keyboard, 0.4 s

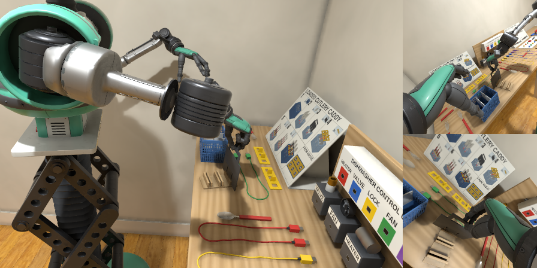R 149 440 833, 3 100 0, 98 -3 21, 0, tips 15 39 123, 25 51 125, 7 52 125, -10 41 63, -21 39 57. L -19 276 1097, 19 87 -46, -85 38 37, 96, tips 15 12 123, 21 -106 124, 4 -106 125, -13 -107 122, -28 -104 102. Base. Camera 583, 3 43 90, 100 -7 0

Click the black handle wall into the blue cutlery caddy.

R> d2 r29 w1 ring 0 0 -3 little 0 0 -2
